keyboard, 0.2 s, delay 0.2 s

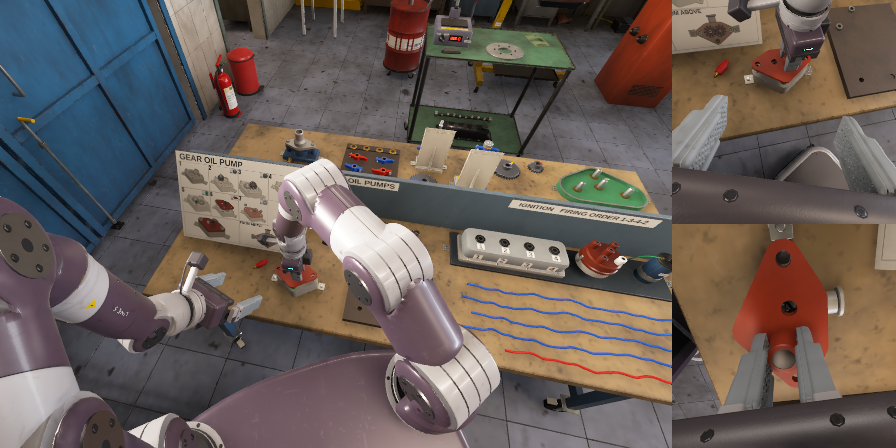R -111 816 445, 0 100 0, 15 0 99, 23. L -214 622 293, 35 73 59, 85 1 -52, 94. Base. Camera 905, 0 79 61, 100 0 0

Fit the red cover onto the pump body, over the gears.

R> f5 x10
